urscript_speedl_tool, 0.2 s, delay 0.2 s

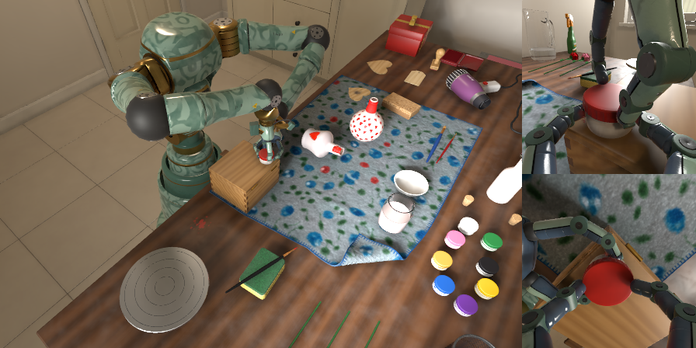R 12 594 602, 1 100 -2, 20 -2 -98, 32, tips 0 -23 96, 0 20 92. L 13 611 606, -17 7 -98, -99 0 17, 28, tips 0 21 95, 0 -18 96. Camera 1463, 0 75 67, 100 0 0

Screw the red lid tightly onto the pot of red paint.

speedl(in_tool([0.001, -0.004, 0.001, -0.01, 0.00, 0.01]), a=5) # right
rq_move(203) # right
set_thumb([0.000, 0.011, -0.010]) # right
set_index([0.000, -0.010, -0.010]) # right
speedl(in_tool([0.000, 0.000, 0.000, 0.00, 0.00, 0.00]), a=5) # left
rq_move(215) # left
set_thumb([0.000, 0.000, 0.000]) # left
set_index([0.000, 0.000, 0.000]) # left
